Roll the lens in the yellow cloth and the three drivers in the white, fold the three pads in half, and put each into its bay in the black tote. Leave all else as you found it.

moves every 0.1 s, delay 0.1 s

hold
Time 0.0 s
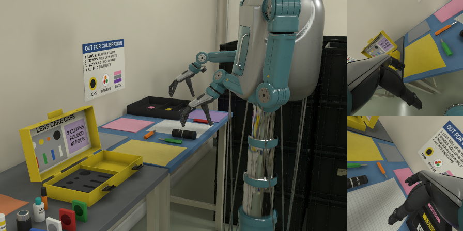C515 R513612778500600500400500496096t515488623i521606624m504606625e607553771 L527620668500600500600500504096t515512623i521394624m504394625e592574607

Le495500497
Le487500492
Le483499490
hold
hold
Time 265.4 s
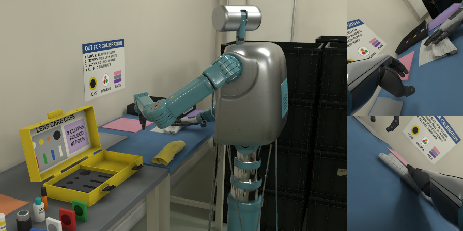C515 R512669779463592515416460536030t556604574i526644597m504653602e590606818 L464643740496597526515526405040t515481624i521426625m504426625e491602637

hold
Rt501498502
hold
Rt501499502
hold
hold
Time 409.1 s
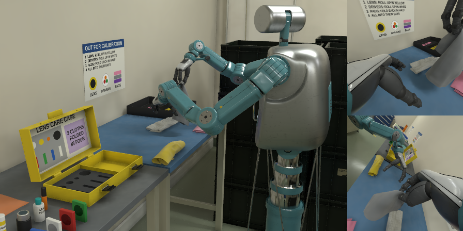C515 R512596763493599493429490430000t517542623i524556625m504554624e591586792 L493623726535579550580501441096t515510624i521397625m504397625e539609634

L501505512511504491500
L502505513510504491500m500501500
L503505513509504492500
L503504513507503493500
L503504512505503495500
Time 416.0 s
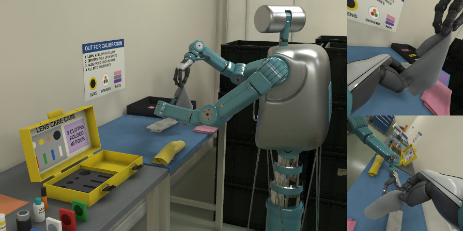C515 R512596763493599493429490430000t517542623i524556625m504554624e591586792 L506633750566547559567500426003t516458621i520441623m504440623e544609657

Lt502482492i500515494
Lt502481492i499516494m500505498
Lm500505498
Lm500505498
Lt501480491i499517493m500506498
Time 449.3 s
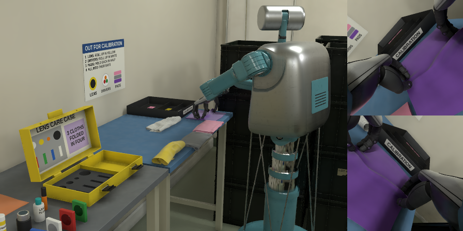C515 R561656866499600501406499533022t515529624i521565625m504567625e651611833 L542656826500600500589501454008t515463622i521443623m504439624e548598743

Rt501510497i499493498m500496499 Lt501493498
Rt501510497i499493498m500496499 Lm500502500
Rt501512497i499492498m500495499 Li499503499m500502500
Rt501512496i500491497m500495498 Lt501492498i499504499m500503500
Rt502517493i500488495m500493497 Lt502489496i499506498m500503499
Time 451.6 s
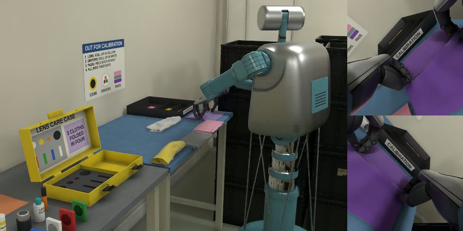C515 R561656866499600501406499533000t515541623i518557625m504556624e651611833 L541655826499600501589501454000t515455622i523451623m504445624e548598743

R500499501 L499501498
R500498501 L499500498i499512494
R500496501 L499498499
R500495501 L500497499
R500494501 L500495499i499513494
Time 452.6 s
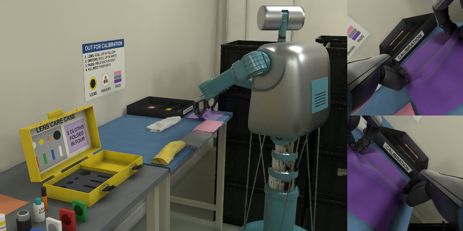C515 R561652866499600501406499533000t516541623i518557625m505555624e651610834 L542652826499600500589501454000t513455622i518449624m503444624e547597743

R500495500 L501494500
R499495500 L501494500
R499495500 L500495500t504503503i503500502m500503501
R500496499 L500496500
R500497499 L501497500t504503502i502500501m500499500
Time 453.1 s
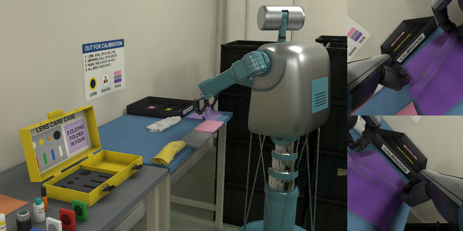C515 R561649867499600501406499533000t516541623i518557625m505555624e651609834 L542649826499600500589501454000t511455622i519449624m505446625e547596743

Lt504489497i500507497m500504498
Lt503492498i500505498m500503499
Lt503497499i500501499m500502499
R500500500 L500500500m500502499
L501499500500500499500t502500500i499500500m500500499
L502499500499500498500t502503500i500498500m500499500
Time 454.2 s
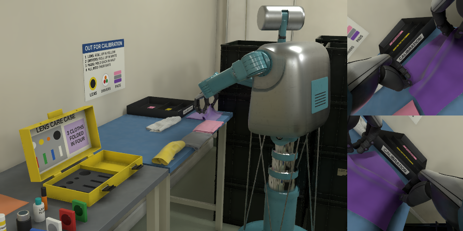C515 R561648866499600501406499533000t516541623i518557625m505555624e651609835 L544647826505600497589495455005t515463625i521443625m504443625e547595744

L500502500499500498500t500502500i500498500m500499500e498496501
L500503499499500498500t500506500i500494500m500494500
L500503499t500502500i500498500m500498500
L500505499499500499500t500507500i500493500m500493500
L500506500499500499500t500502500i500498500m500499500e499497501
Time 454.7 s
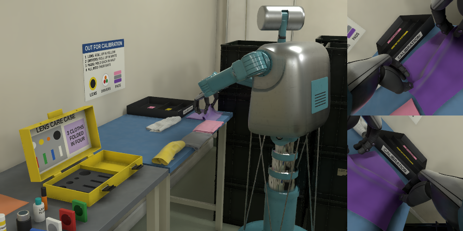C515 R561648866499600501406499533000t516541623i518557625m505555624e651609835 L544648826509600496589490455019t515470624i521436625m504436625e547594744

L500506500t500506500i500494500m500494500e498495501
L500505500500500499500t500510500i500490500m500490500e498496501
L500505500t500515500i500485500m500485500e499497501
L500505500t500501500i500500501m500499500e499497501
L499505500t500501500i500499500m500499500e500497501
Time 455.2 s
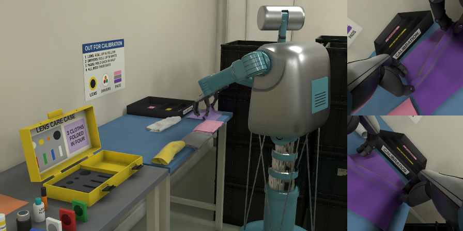C515 R561648866499600501406499533000t516541623i518557625m505555624e651609835 L544651826510599495588488455042t515481625i521424625m504424625e546592745

L499506500t500501500i500500499m500499500e500498501
L500506501t500509499i500491499m500491500e501499501
L500505501t500501500i500499500m500499500
L500504500t500504500i500496500m500497500
L500504499i500499500
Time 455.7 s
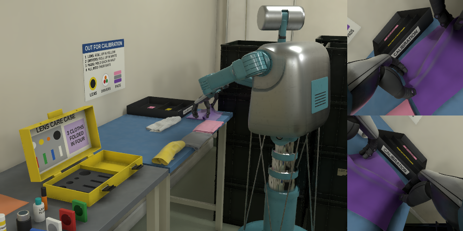C515 R561648866499600501406499533000t516541623i518557625m505555624e651609834 L544654826510599495588489455053t515487624i521419625m504419625e547591746

Lm500498500
L500502500t500499500i500500501m500499500
L501502500t501494499i500503500m500501500
Lt500498500i500502500
L502502499t500498500i500502500
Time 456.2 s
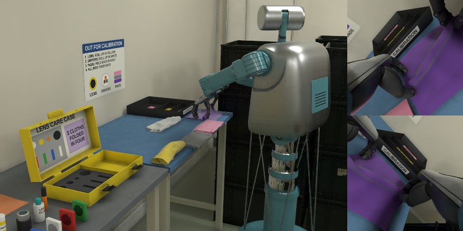C515 R561648866499600501406499533000t516541623i518557625m505555624e651609834 L544655826510599495589489455050t515485624i521420625m504419625e547592746

Lt500492500i500507500m500503500
L503502499t501482497i500513498m500507499
L503502499t502474493i499520496m500511498
L503502499t502477493i499518496m500512498
L502501499t501487497m500509499
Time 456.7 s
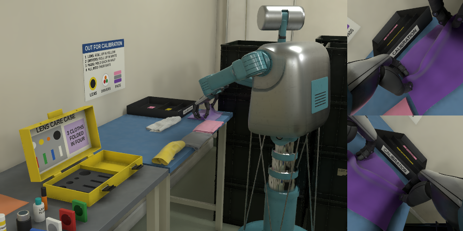C515 R561648866499600501406499533000t516541623i518557625m505555624e651609834 L545655825510599495589489455018t516464620i521436623m504427624e547592745

L502500499t500497501i500504500m500506500
Lt500501502
L501500500t499502502i500502501m500502501
L502501500t499503502m500502501
Lt499503502i500500501
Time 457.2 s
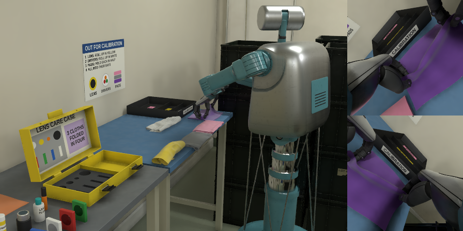C515 R561648866499600501406499533000t516541623i518557625m505555624e651609834 L546655825510599495588489455009t516461621i520440624m504435624e547592745

L502501500t499504502
Li501499501
Lt500503501
hold
Lt500502500
Lt500502500
Lm500501500
L500499500501500503500t500502501i500498501m500501501
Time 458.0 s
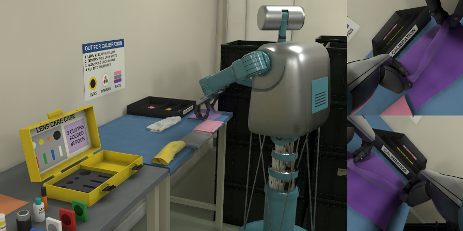C515 R561648866499600501406499533000t516541623i518557625m505555624e651609834 L546655825510599495589489455015t515467624i521439625m504436624e547593745

L500498500503500506500
L499498500504500507500t500502501i500497501
L499498500503500506500t500503500i500497500m500499500
L498498501t500504500i500496500m500497500
L497499502t500501500i500499500m500499500
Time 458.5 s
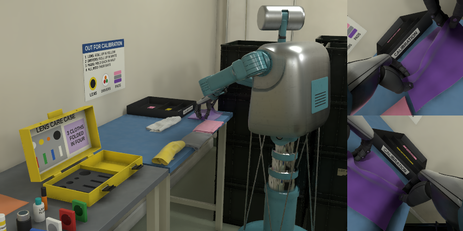C515 R561648866499600501406499533000t516541623i518557625m505555624e651609835 L546655825501600499589499455019t515470625i521437626m504436625e547593744

L496499502500500499500t500505500i500494500m500494500
L496499501t500501500i500498500m500498500
L496499501499500498500t500506500i500494500m500494500
L496500501499500498500t500501500i500499500m500499500
L498500501499500497500t500506500i500494500m500494500
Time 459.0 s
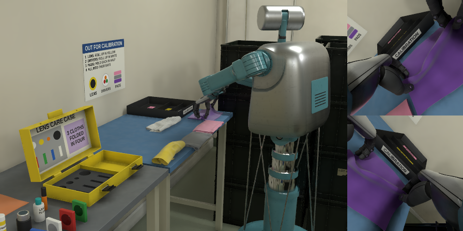C515 R561648866499600501406499533000t516541623i518557625m505555624e651609834 L544654826502600499589498455028t515475625i521431626m504431625e546593745

L499501501498500497500t500501500i500499500m500499500
L499502501498500496500t500505500i500495500m500495500
L499503501498500495500
L499503500498500495500
L499503500498500497500t501500500i500501500m500501500
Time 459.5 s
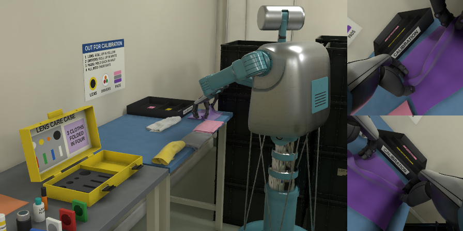C515 R561648866499600501406499533000t516541623i518557625m505555624e651609834 L543655826509599496589490455039t515480625i521426626m504426625e547592746

L500503500499500498500t500499500i500501500
L501503499499500499500t500497500i500502500m500502500
L502503498t500496499i500502500m500501500
L503504498t501491498i500505499m500502499
L503504498t501486497i500509498m500504499
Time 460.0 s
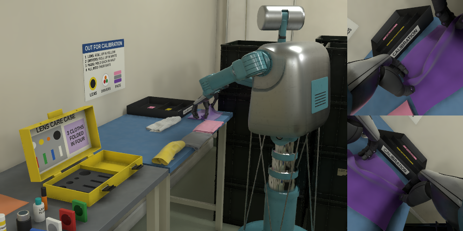C515 R561648866499600501406499533000t516541623i518557625m505555624e651609835 L543655826512599494588487455037t515479624i521426626m504426625e547592746

L504504498t501482496i499514497m500506499
Lt502480494i499517496m500508498
L504503498t501484494i499514496m500508498
Lt501490497i500509498m500507499
L503502499t500492498
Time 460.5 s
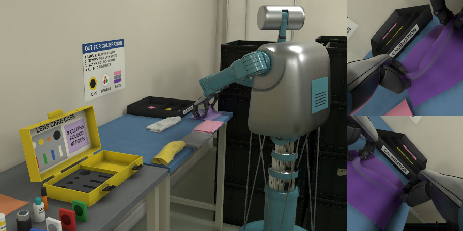C515 R561648866499600501406499533000t516541623i518557625m505555624e651609834 L544656826512599494588487455009t517460620i520438623m504434623e548592746

L503502499m500504500
Li500509498m500505500
L503502499
L504503498500500500500t500493498
Lt500494499i500508498
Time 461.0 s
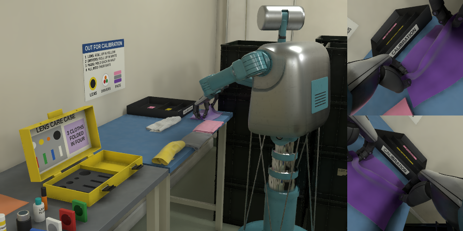C515 R561648866499600501406499533000t516541623i518557625m505555624e651609835 L545656826512599494588487455007t517460621i521438624m504437624e548592746

Lt500496499i500506498
Lt500498500i500506499m500503500
Lt499499500i500505499
L502503499t499499500
L501503500t500494498i500508498m500504499
L500503500t500492497i500509497m501505498
Lt501484493i499513495m501507497
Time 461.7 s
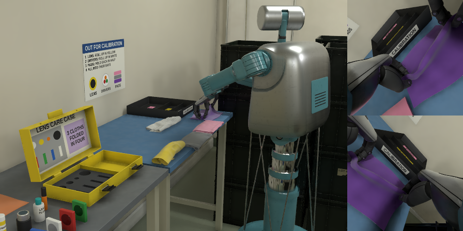C515 R561648866499600501406499533000t516541623i518557625m505555624e651609834 L545655826511599494588487455007t517461622i521439625m504438625e548593746

L501502500t501483493i499514495m501507497
Lt501482492i499515494m500508497
Lt501480491i499516494
Lm500508497
Lt502480491
Li500517494
Lt502479491
hold
L501502499m500508497
Lt502478490i499518493
Lm501509497
hold
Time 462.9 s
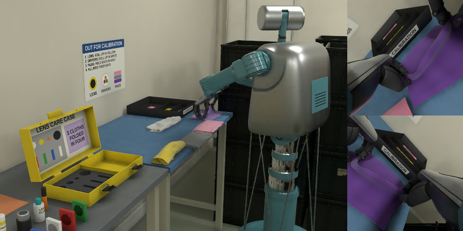C515 R561648866499600501406499533000t516541623i518557625m505555624e651609834 L545655826512599494588487455004t516460622i520441625m504441625e548593746

hold
L501501499t502477490
L501500499500500500500
R500499500 L500499500500500501500
R500498500 L500498500i500519492m500509496
R500498500 L500496500501500501500t502477489
R500498500 L500495500501500502500
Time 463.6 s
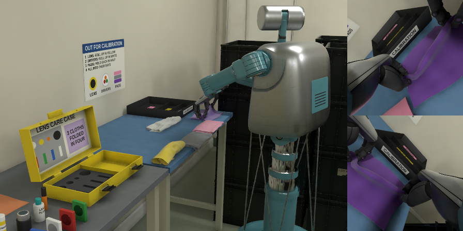C515 R561647866499600501406499533000t516541623i518557625m505555624e651609835 L545655826511599494588488455004t516460623i520441625m505441625e547592746

R500498500500500501500 L499494500501500502500
R500497500 L500493501501500502500
R500497500 L500493501501500502500e496495500
R500497500 L500493500501500502500e496495500
R500497500 L499493500501500502500
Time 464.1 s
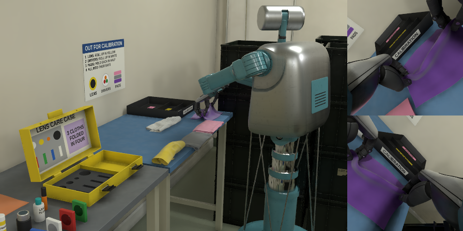C515 R561646866498600501406498533000t516541623i518557625m505555624e651609835 L545651826507600496589492455003t517460623i520441625m504441625e546591745

R500496500500500501500 L500493500501500502500
R500495500 L500492500501500502500
R500494500 L499491501501500502500
R500492500501500501500 L499489501501500502500
R500490500 L500488500501500502500
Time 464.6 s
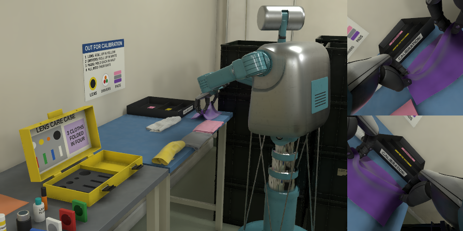C515 R561644866497600501406497533000t516541623i518557625m505555624e652608835 L544647826503600498589496454003t517459623i520441625m504441625e545590745

R501488500500500501500 L500487500501500502500
R500487500500500501500 L499486500501500503500
R500487500 L499486500501500503500
R500487500501500501500 L500487501501500502500
R500488500 L500488501501500502500
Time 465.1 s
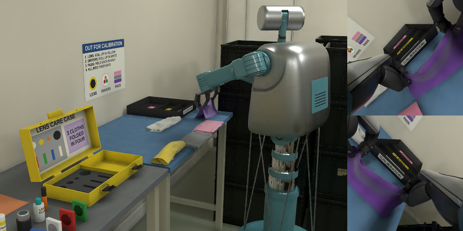C515 R561637866496600502406495533000t516541623i518557625m505555624e652607837 L544640826499600501589501454003t517459623i520441625m504441625e543587745

R500490500500500501500 L500489500501500502500
R500492500 L500491500501500502500
R500494500500500501500 L500493500
R500496500
L500499500
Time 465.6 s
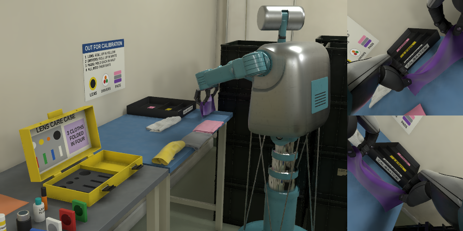C515 R561632866494600502406493533000t516541623i518557625m505555624e652606838 L544635827495600502589505455003t517459623i520441625m504441625e542585745

Rt503523489
hold
hold
hold
hold
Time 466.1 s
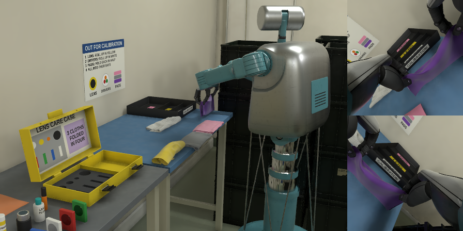C515 R561632866494600502406493533000t516541623i518557625m505555624e652606838 L544634827496600502589505455003t517459623i520441625m504441625e542585745

hold
hold
hold
hold
hold
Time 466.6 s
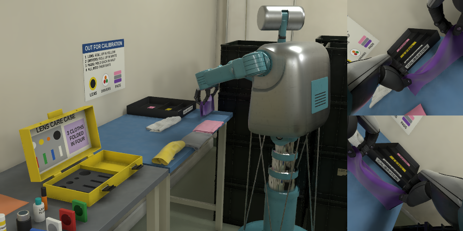C515 R561632866494600502406493533000t516541623i518557625m505555624e652606838 L544634827496600502589505455003t517459623i520441625m504441625e542585745

hold
hold
hold
R500495500500500501500 L500496500501500501500e498495501
R500490500501501502500 L499491500501501502500
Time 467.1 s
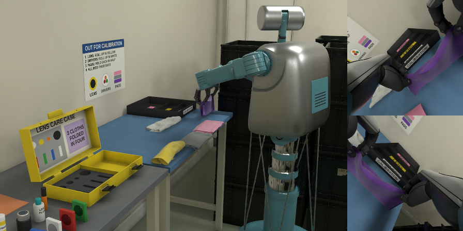C515 R561632866494600502406493533000t516541623i518557625m505555624e652606838 L544634827496600502589505455003t517459623i520441625m504441625e542585745

R499487501501502502500 L499488501501502503500
R498486501501502502500 L498486501501502503500
R497485501501502503500 L497486501502502503500
R497485501501503503500 L497486501502503504500
R497486501501503503500 L497488501502503504500
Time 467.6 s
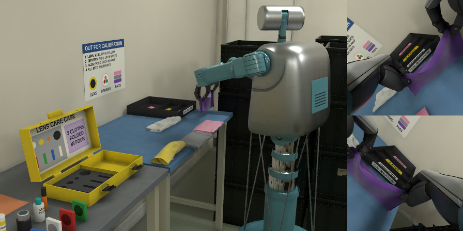C515 R560625867489599504407489535000t515541623i518557625m505555624e652605838 L543628827491599505587510452003t517459623i520441625m504441625e540582745

R497489501501503503500 L496490501502503503500
R496492502502504503500 L494492502502504503500
R493493502502504504500 L492493502502505503500
R491494501502505504500 L489494503502506504500
R490495501502506504500 L485495504502507504500
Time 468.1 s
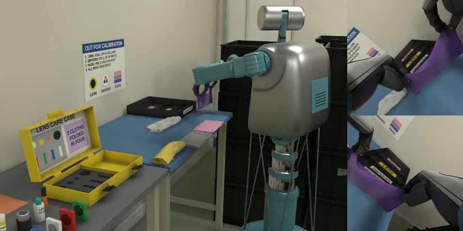C515 R557619868484598508411482541000t515541623i518557625m505556624e651605838 L540623828485598510583518447003t517459622i520441625m504441625e537580743

R488495502502507504500 L482495505503507503500
R487496502502507504500 L481495505503508503500
R487496502502507503500 L480496505503508503500e490495490
R487496502502507503500t503523489 L480497505503508503500t501478490e490494490
R488497501502507503500 L482497504503507503500
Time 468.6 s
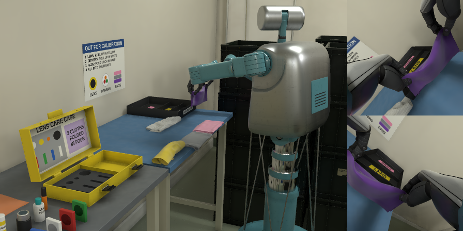C515 R551617869479597513418475551000t515541623i518557625m505556624e646605836 L530620831481597517573525437002t517458622i520441625m504442625e532578738

R489498501502506503500 L484497504502507502500
R492498501502504502500 L487498503502505502500
R494499501502503502500 L489499502502504501500
R496500500
L498500501
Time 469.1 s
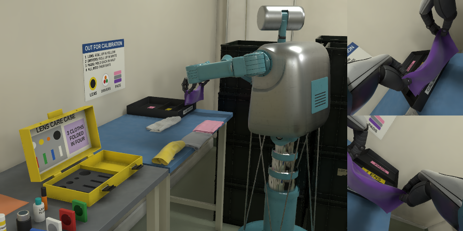C515 R545616870476595519424469557000t515541623i518557625m505556624e641606833 L522619833479595523565531430002t518458622i521440625m504442625e529576734

hold
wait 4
L501500500
hold
hold
hold
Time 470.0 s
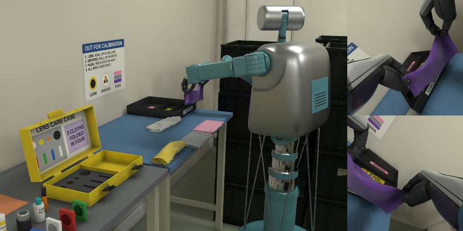C515 R545616870475595519424469558000t515541623i518557625m505556624e641606833 L522619833479595523564531430002t518458622i521440625m504442625e529577734

hold
Re495505492
Re491509486
hold
hold
hold
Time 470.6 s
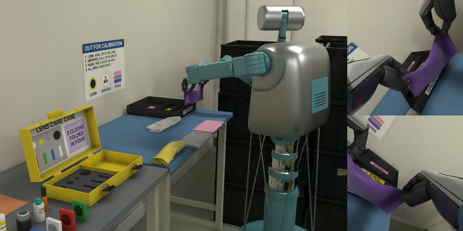C515 R545616870475595519424469558000t515541623i518557625m505556624e639608829 L522619833479595523564531430002t518458622i521440625m504442625e529577734

hold
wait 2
B503500501
B512498505
B525496512
B538494518
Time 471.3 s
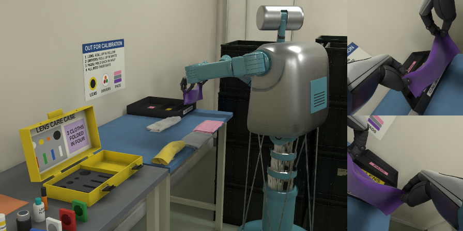C515 R541615871475595519424468557000t515541623i518557625m505556624e637608831 L519618834479595523565531431002t518458622i521440625m504442625e527577735

B548492522
R499501501 B555492525
L500500500 B558492527
B557492527
Lm500509496 B553492525
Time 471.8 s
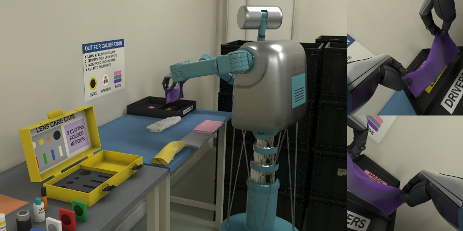C515 R509616884473595516419469549000t515541623i518557625m505556624e610608851 L490619845477595521571531437002t518458622i521441625m504442625e509577745

B545493521
B534494516
B521496510
B508499504
hold
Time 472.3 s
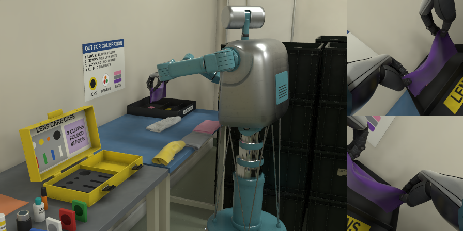C515 R486616891473595514416469544000t515541623i518557625m505556624e587608866 L470619851476595519575531442002t517458622i521441625m504442625e494577753

hold
hold
hold
hold
hold
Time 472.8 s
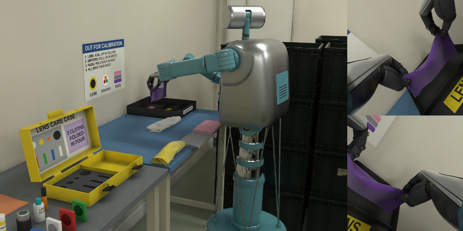C515 R487616890472595515416469544000t515541623i518557625m505556624e587608866 L471619850476595519575531442002t517458622i521441625m504442625e494577753

hold
hold
hold
hold
hold
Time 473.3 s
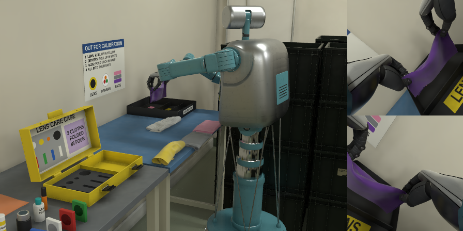C515 R487616890472595515416469544000t515541623i518557625m505556624e586608866 L471619850476595519575531442002t517458622i521441625m504442625e494577753

hold
hold
hold
hold
hold
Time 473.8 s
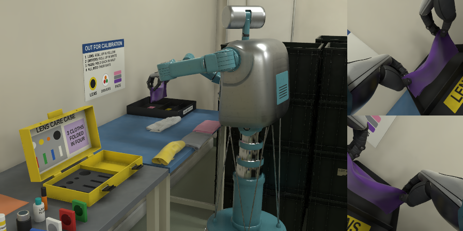C515 R487616890472595515416469544000t515541623i518557625m505556624e586608866 L471619850476595519575531442002t517458622i521441625m504442625e494577753

hold
hold
hold
hold
hold
hold
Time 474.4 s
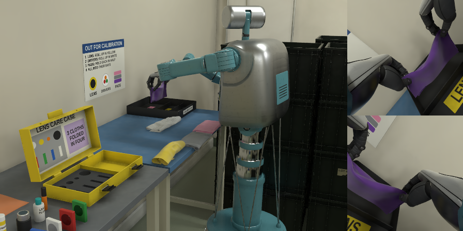C515 R487616890472595515416469544000t515541623i518557625m505556624e586608866 L471619850476595519575531442002t517458622i521441625m504442625e494577753

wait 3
R494501502500500501500 L493501502501500501500
R487502505501500502500 L487502505501500502500
R482504507502500503500e492491502 L482504507501500502500
R480505508502500503500e492488505 L479505508502500503500
R479506510502500503500e489489502 L478507508503500503500
